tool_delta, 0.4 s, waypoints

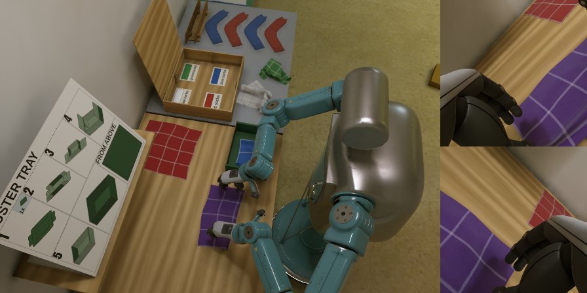R 41 1184 528, 6 100 -1, -96 6 26, 34, tips 15 22 124, 21 71 126, 4 71 125. L 7 1183 343, -3 100 1, 96 4 -29, 34, tips 15 -22 124, 21 -71 125, 4 -71 125. Base. Camera 1256, 0 85 52, 100 0 0

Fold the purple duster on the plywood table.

R517554514530499493501t500499500m500500500 L500500500500500500501t500500500i500500500m500500500 B500500500
